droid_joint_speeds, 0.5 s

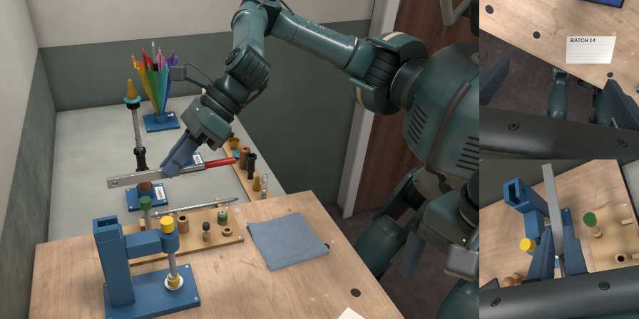R joints 119 43 -109 102 -111 65 -94, 599 -201 1022, 72 -4 -69, -26 -94 -23, 12. L joints 126 46 -107 98 -64 97 -130, 443 224 1030, 0 0 -100, 0 -100 0, 110. Torso joints 287. Base. Camera 824 343 1440, -46 -68 -57, -83 55 1

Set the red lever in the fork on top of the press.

[-0.13, -0.31, 0.06, -0.27, -0.03, -0.14, 0.22, 1.00, 0.00, 0.00, 0.00, 0.00, 0.00, 0.00, 0.00, 0.00, 0.000, 0.000, 0.000, 0.000]
